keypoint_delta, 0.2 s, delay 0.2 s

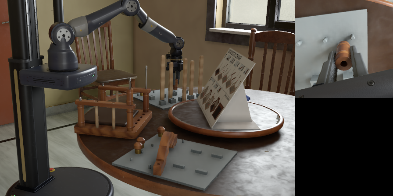R 162 482 2043, 0 100 0, 70 0 71, 24. Base. Camera 535, 0 27 96, 100 -1 0

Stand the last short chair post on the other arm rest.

R499428500517500518484500484 B500500500
